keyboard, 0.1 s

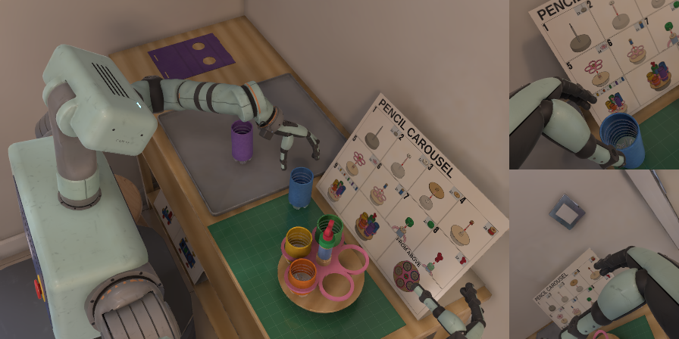R 290 748 414, -22 7 97, 91 37 18, 81, tips 13 -10 103, 18 89 104, 3 90 105. L 114 974 879, 16 92 -35, -91 0 -41, 71, tips 13 3 105, 18 -81 106, 4 -81 105. Base. Camera 1116, 1 75 66, 100 -1 0

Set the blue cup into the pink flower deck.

L> d2 f10 s4 x4 thumb 0 2 -1 middle 0 1 0
